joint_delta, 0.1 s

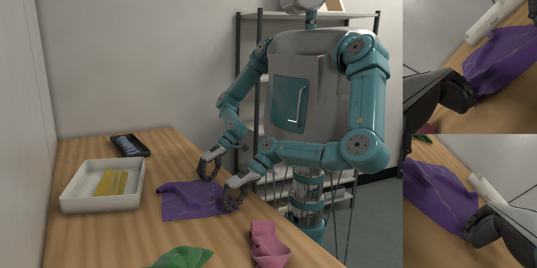R joints 30 35 -77 111 -11 -77 84, 388 -122 14, 11 -1 -99, 99 -6 11, 6, tips 16 39 121, 21 58 124, 4 61 124. L joints 35 35 -80 109 -7 -70 81, 403 112 13, 11 -1 -99, -99 6 -11, 2, tips 16 -43 120, 21 -57 122, 4 -62 123. Torso joints 366. Base. Camera 839 913 532, -36 -89 -29, -92 38 -2

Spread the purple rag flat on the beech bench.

R500500500498500501500507t499494502i500501500m500500500 L500500500500499501500502t500503503i500499501m500500501 B500500500
